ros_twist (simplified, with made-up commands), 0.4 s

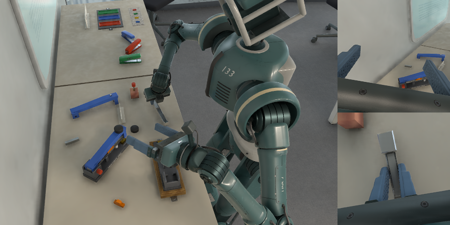R 304 -320 845, 8 -42 -91, -98 -20 1, 17. L 402 230 1223, 68 -73 -7, -69 -62 -38, 110. Base. Camera 449 821 1860, -13 -71 -69, -98 18 0

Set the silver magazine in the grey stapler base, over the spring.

right_twist: {linear: {x: 0.025, y: 0.091, z: 0.023}, angular: {x: 0.02, y: 0.00, z: 0.68}}
right_gripper: {position: 0.000}
left_twist: {linear: {x: 0.000, y: 0.000, z: 0.000}, angular: {x: 0.00, y: 0.00, z: 0.00}}
left_gripper: {position: 0.110}
cmd_vel: {linear: {x: 0.000, y: 0.000}, angular: {z: 0.000}}
